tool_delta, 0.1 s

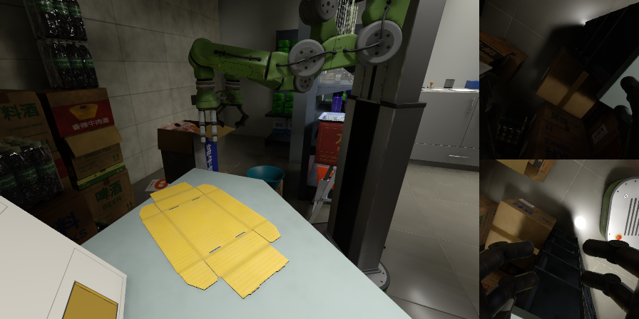R -46 226 902, -11 99 -2, 99 11 12, 45, tips 18 -31 130, 18 30 131, -18 30 131, -18 -31 131. L -112 214 759, 0 100 0, 13 0 -99, 126, tips 18 74 147, 18 -74 147, -18 -74 147, -18 74 147. Base. Camera 304, -1 38 92, 100 2 0

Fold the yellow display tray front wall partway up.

R502501500500500500501t500500501i500500500m500500500r500500500 L501499499500500500500 B505505514
